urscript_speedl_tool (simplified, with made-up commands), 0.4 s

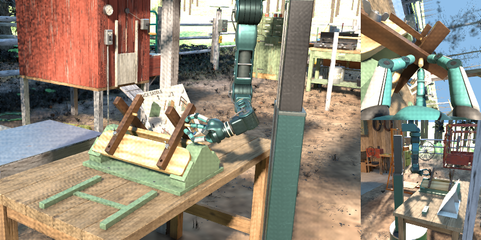R 52 434 1630, -84 0 54, 35 -77 54, 32, tips 0 -24 152, 21 12 152, -21 12 152. Base. Camera 641, 1 25 97, 100 -4 0

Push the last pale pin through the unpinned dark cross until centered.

speedl(in_tool([0.003, 0.031, -0.064, 0.00, 0.00, 0.00]), a=5)
rq_move(199)
set_thumb([0.000, 0.000, 0.000])
set_index([0.000, 0.000, 0.000])
set_middle([0.000, 0.000, 0.000])
set_base([0.000, 0.000, 0.000])
